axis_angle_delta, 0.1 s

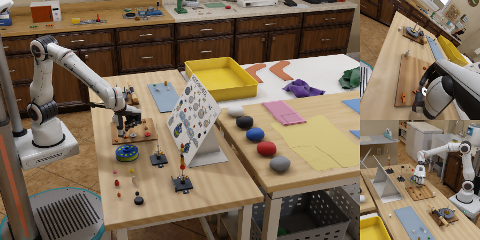R 361 -333 35, 0 -1 -100, 73 68 0, 10, tips 24 44 154, 25 89 157, 9 62 105, -14 57 94, -30 56 85. Base. Camera -259 -1877 999, 45 75 -48, 85 -52 -2

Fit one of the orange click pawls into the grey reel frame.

position: -0.1 0.0 -0.1; rotation: 0.19 0.06 0.98 2.9; gripper: 1.0; thumb: 0.0 0.0 0.0; index: 0.0 0.0 0.0; middle: 0.0 0.0 0.0; ring: 0.0 0.0 0.0; little: 0.0 0.0 0.0
base: 0.0 0.0 0.0
